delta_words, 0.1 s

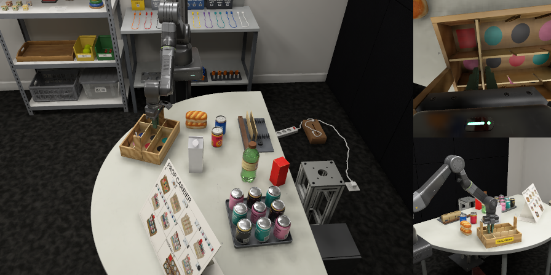R -246 1111 1387, 0 100 0, -29 0 -96, 14. Base. Camera 1184, 1 65 76, 100 -2 0

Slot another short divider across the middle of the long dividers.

R right 1 up 32 away 1 tipaway 0 B500500500
